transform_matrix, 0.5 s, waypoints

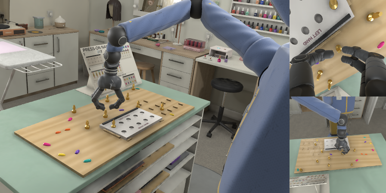R 791 -183 859, 4 3 -100, 74 67 5, 20, tips 0 -22 158, 15 20 160, -15 21 161. Base. Camera 88 861 1443, 41 -83 -37, -88 -47 9
matrix: -0.667 0.744 0.040 0.791 0.745 0.666 0.035 -0.183 -0.001 0.053 -0.999 0.859; gripper: 0.020; thumb: 0.000 -0.022 0.158; index: 0.015 0.020 0.160; middle: -0.015 0.021 0.161
base: 0.000 0.000 0.000

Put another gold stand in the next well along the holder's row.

matrix: -0.667 0.744 0.041 0.791 0.745 0.666 0.035 -0.182 -0.001 0.054 -0.999 0.831
